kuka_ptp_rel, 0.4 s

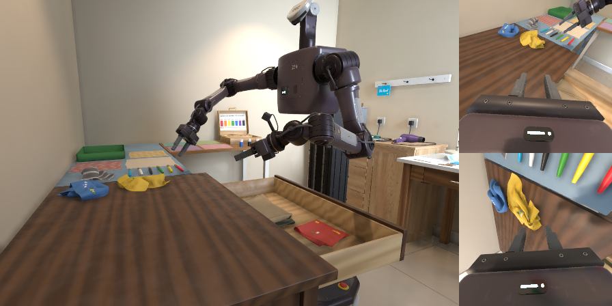R joints 80 60 -104 100 -25 -16 4, 607 -219 251, 61 28 -74, -68 -31 -67, 41. L joints -10 13 26 113 -80 -14 24, 462 186 286, 58 -70 -43, -77 -64 0, 36. Torso joints 744. Base. Camera 835 984 451, -37 -91 -17, -92 38 0

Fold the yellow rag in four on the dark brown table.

R: PTP_REL {A1 0.05, A2 0.03, A3 0.01, A4 0.22, A5 -0.07, A6 -0.20, A7 0.06}
L: PTP_REL {A1 -0.10, A2 0.03, A3 0.16, A4 0.03, A5 -0.07, A6 0.18, A7 -0.03}
SET_base({forward 52.0, left -66.1, turn_left -0.08})
